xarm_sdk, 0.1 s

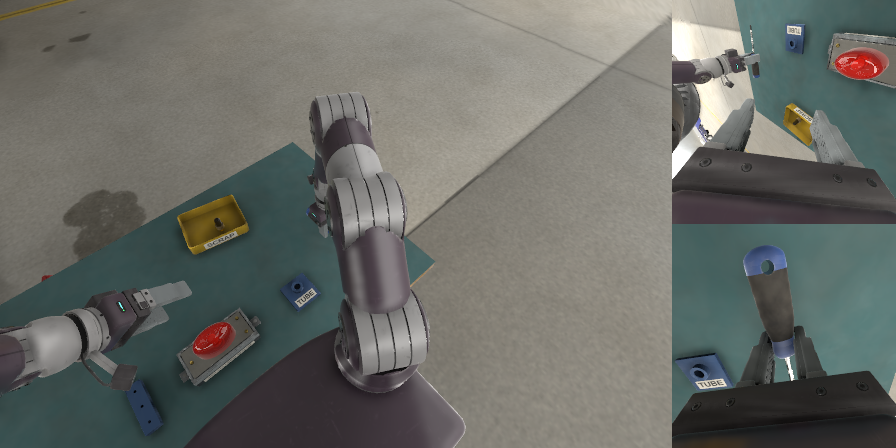R 420 -393 62, 0 2 -100, 0 -100 -2, 27. L 355 24 307, 18 -69 -70, 20 72 -66, 70. Base. Camera -3 -50 861, 43 -38 -82, -66 -75 0
right.set_servo_cartesian([420.2, -393.0, 62.4, -178.6, 0.0, -0.1])
right.set_gripper_position(240)
left.set_servo_cartesian([354.6, 24.2, 306.8, -136.6, 15.5, 178.8])
left.set_gripper_position(632)
base.move(0.0, 0.0, 0.0)

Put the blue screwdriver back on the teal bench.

right.set_servo_cartesian([420.7, -394.1, 37.9, -179.7, -0.2, -1.9])
right.set_gripper_position(150)
left.set_servo_cartesian([354.4, 24.5, 306.8, -136.6, 15.5, 178.8])
base.move(0.0, 0.1, 0.0)
